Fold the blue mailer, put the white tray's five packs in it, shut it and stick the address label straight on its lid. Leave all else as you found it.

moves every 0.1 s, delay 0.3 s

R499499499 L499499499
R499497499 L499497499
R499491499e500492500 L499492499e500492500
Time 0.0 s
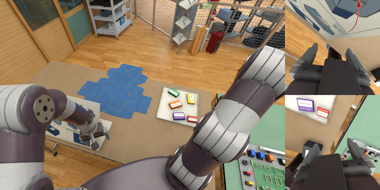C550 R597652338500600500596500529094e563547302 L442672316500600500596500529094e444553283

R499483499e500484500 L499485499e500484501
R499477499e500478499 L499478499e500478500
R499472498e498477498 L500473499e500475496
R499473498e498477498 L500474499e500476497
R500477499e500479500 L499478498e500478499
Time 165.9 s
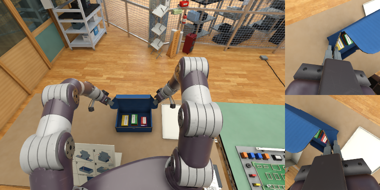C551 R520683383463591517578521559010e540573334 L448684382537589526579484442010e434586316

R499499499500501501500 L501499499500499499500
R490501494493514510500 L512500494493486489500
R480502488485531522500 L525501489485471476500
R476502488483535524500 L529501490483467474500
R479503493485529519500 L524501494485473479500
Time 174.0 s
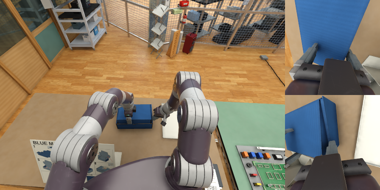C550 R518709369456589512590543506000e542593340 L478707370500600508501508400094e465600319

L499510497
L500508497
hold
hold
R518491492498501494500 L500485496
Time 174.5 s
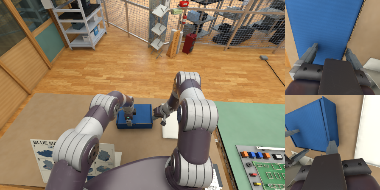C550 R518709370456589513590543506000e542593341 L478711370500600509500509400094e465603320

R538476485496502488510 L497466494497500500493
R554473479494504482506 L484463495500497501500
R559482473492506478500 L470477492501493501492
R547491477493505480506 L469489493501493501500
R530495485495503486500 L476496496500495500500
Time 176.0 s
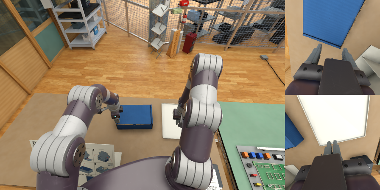C551 R560699355505600505599495487008e553574336 L455699365497599512518513402069e453587315

R528500507512507494500 L477499497502495501500
R536500510516509493500 L471499497502494501500
R540499511518510493503 L467499496503493501491
R533498509518510499500 L461499496503492501500
R523498507518510507503e512514482 L455499496503490501491
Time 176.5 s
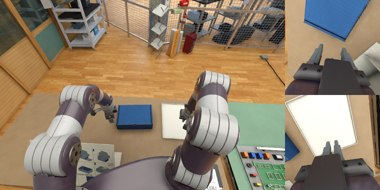C551 R575699361515596525596491474014e554582317 L444699365494599514526515405061e446586314

R504498505515507517500 L451499496503489501500
R485498500511503526500 L451499496504489502491
R473497497508501531500e537492515 L451499496504489502500
R469496494507500533505 L451499495504489502492
R468495493507500534500 L449499494503489502500
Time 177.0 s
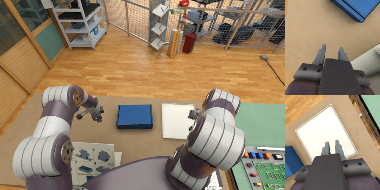C551 R582698365503588548590518461020e564585312 L421698364490598519542521412034e434585313

R468494493508500534500 L449499495503489502491
R469493494508500534500 L450498496504488501500
R470493495508500534505 L450499496504488501492
R471492495508500534500 L450499496504489502500
R473491495508500533500 L449498496504489502492
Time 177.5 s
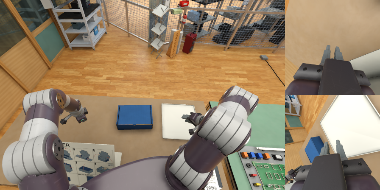C551 R567697363456569558564569466025e579592315 L396699362484596522558527423017e420588310

R482493495506500523500 L449498495504489502500
R492497496 L451498495503489502500
R497499498 L466499496502493501500
L485500498501497501500
L497499499
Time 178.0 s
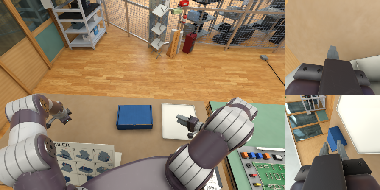C551 R557694361433538563528593474030e586606315 L370699360477594524571533438000e407592306

hold
hold
R500499499
L499500500
R499499500
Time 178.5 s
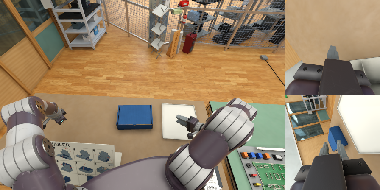C551 R556694361433538564528593475030e586606315 L366699359476594524572534440000e406593306

L500500500
hold
hold
hold
B500500498
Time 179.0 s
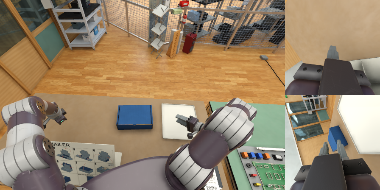C551 R556694361433538564528593475030e587606315 L366699360476594524572534440000e406594306

B498502492
B496505482
B493508471
B491511460
B489514450
R499499498 B488517441
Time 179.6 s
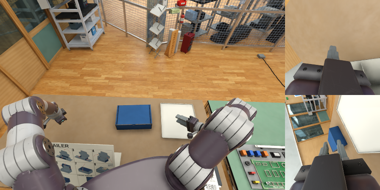C551 R556694361433538563528593474030e587606313 L366699359476594524572534440000e406593306

B486519434
B485521428
B484522423
B483523419
B483524418
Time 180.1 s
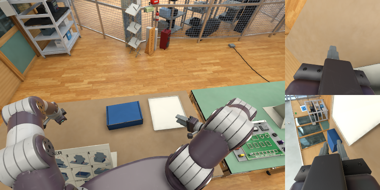C551 R556694361433538564528593475030e587606311 L366699360476594524572534440000e407594307

B483524417
R499499499 B483523419
B483522422
B484521426
B486520431
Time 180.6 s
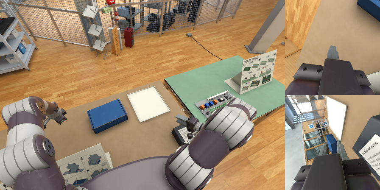C551 R556694361433538564528593475030e588606311 L366699360476594524572534440000e407594308

B487518439
B489515447
B490512456
B493509466
B495506477
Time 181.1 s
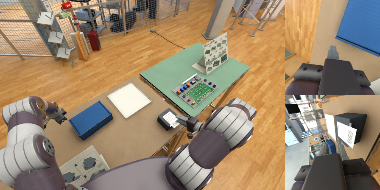C550 R556694362433538564528593475030e587606313 L366699360476594524572534440000e407594307

B498503489
hold
hold
R499514503502500502500
R498527506504500505500
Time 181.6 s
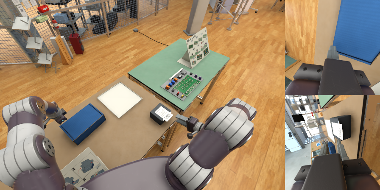C550 R556694362433538564528593475030e586606316 L366699360476594524572534440000e406594307

R495531508505500506500
R492528510506501506500
R488521512506501505500
R485514513505501504500
R484508514503501503500
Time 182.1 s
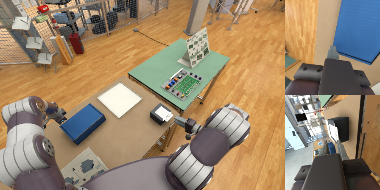C551 R555705365430530565521596480030e586623318 L366699360476594524572534440000e406594306

R485505513502501502500
R488502510
R492500507
hold
hold
